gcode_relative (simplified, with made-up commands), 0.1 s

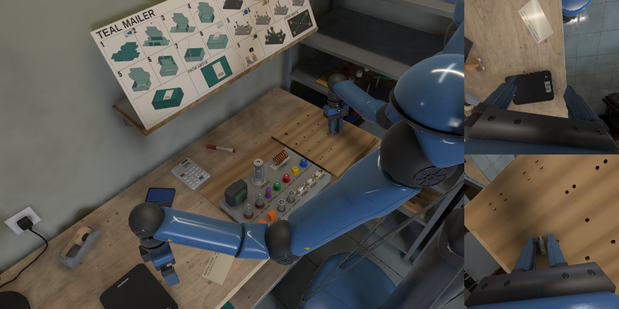R 407 -427 860, -20 15 -97, 61 80 0, 25. L 501 495 1046, 0 0 -100, -86 50 0, 94. Base. Camera 85 670 1880, 44 -52 -73, -80 -59 -7

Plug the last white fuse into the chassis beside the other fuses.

T1 G91 G1 X0.0 Y0.0 Z0.0 A0.0 B0.0 C0.0 S2.1
